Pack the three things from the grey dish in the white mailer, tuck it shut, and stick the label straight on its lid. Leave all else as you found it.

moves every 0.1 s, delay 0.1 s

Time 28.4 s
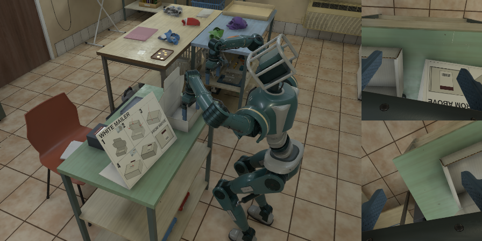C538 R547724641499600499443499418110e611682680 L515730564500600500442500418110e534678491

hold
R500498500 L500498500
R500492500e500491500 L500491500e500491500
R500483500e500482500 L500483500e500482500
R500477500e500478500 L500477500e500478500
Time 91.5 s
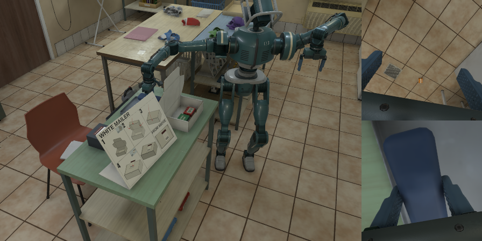C538 R453758642499600499469499405056e485704709 L685708640500600500600500494110e736656696

R523479540501482499500
R526484542501480499500
R528491542500478498500
R530496542500476498500e510499546
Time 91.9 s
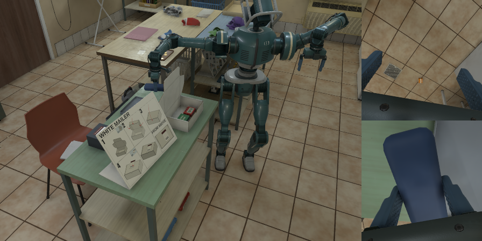C538 R463749660499600499496499400056e485701730 L685708640500600500600500494110e736656696

R531499542501476499500e513501544
R531499541501476499500e516500543
R530499539500477498500e518500540
R529499537500478498500e520501538
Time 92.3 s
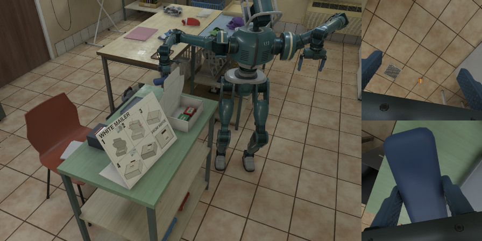C538 R476748679499600500532500405056e491701750 L685708640500600500600500494110e736656696

R525500532500480499500e519502531
R520500526500484499500
R515499520500488499500
R511499514500491499500
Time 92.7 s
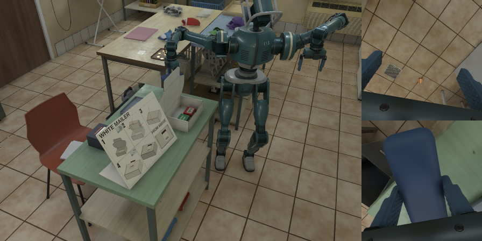C538 R486748692500600499556500417056e500702765 L685708640500600500600500494110e736656696

R506500507
hold
R500500500501500500500
hold
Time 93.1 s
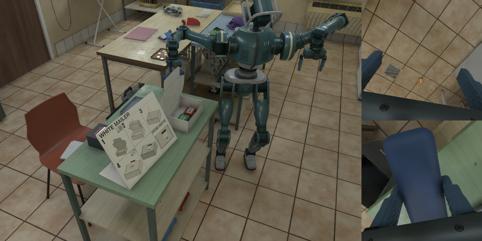C538 R488748695500600500561500421056e502702769 L685708640500600500600500494110e736656696

hold
B501503500
B503508500
B504514500
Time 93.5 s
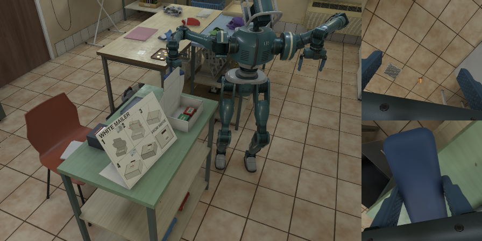C538 R488748694500600500561500421056e503702768 L685708640500600500600500494110e736656695

B506519500
B507524500
B509527500
B510530500
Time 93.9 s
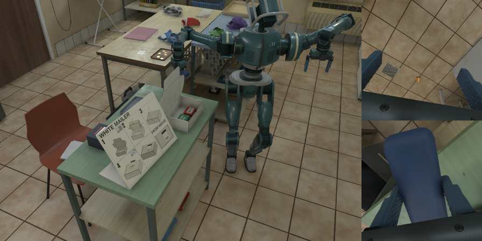C538 R497748691500600500561500421056e510702765 L694708637500600500600500494110e744656693

B510533499
B510535499
B511535500
B511535500
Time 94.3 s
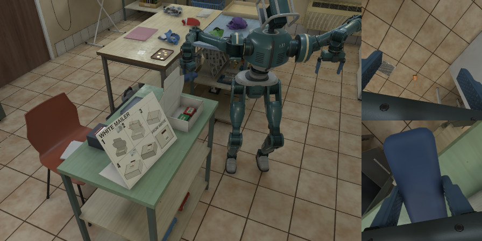C538 R512748686500600500561500421056e525702760 L709708632500600500600500494110e758656687

B511534500
B510532500
B509529500
B508525500
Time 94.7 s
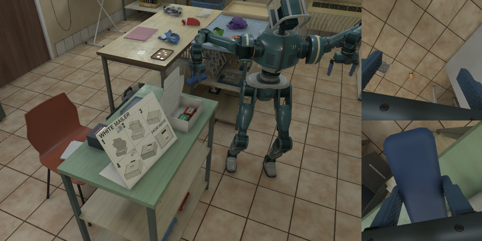C538 R527748680500600500561500421056e540702755 L724708626500600500600500494110e773656682

B506520500
B505516500
B503511500
B502506500
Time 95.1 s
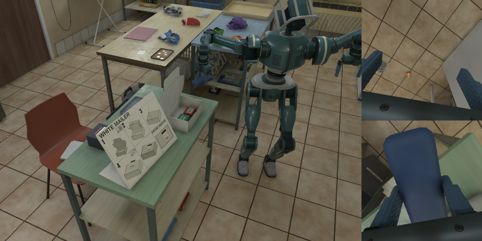C538 R535748677500600500561500421056e549702751 L732708623500600500600500494110e782656678

hold
hold
hold
hold
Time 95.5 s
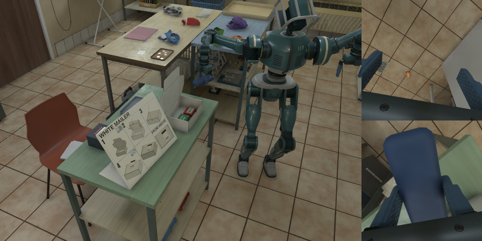C538 R536748677500600500561500421056e550702751 L733708623500600500600500494110e784656678

R500499499
R497499492500497500500
R494499484500493500500
R491499476500490500500
R488499469500487500500
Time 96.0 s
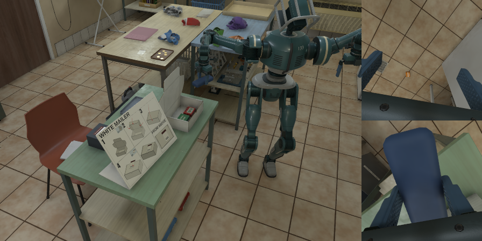C538 R535747674500600500565500424056e548701747 L733708623500600500600500494110e784656678

R486498461500484501500
R483498455499483501500e478503456
R481498454499485500500
R479499454499488500500
